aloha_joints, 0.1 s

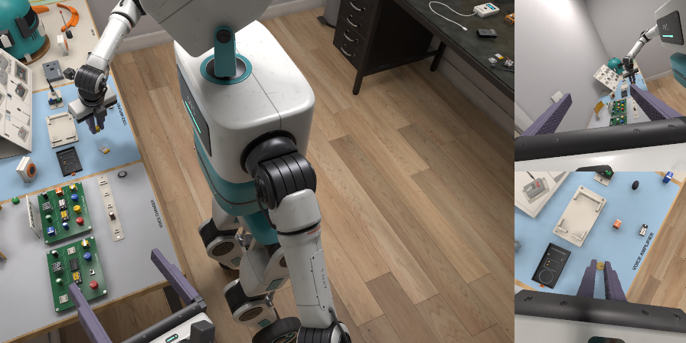R joints 68 78 -90 125 -124 85 121, 365 -415 838, 13 -32 -94, -93 -36 0, 17. L joints 1 48 38 110 -47 88 -66, 368 291 1171, 29 -95 -7, -91 -26 -32, 128. Torso joints 371. Base. Camera 294 647 1814, -26 -57 -78, -92 40 2
[0.020, 0.836, 0.666, 1.918, -0.812, 1.537, -1.148, 1.00, 1.186, 1.354, -1.570, 2.179, -2.169, 1.488, 2.120, 0.13, 0.371, 0.000, 0.000, 0.000]

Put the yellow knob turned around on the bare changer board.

[0.021, 0.837, 0.665, 1.917, -0.812, 1.537, -1.148, 1.00, 1.247, 1.338, -1.584, 2.224, -2.159, 1.502, 2.010, 0.00, 0.371, 0.000, 0.000, 0.000]
